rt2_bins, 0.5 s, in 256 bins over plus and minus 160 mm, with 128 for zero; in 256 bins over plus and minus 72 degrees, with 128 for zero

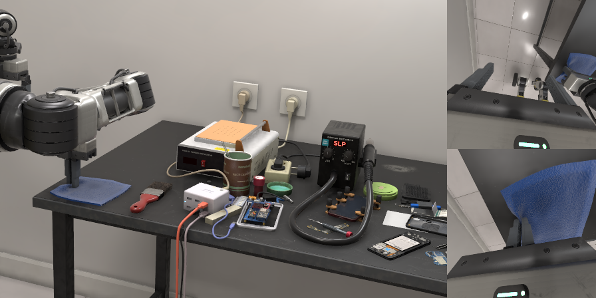R 495 5 765, 1 0 -100, -3 -100 0, 4. L 517 212 932, 0 0 -100, 0 -100 0, 110. Camera -1005 -901 1447, 90 31 -32, 34 -94 5

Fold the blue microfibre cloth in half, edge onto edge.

0 127 100 165 149 127 128 248 128 128 128 128 128 128 0
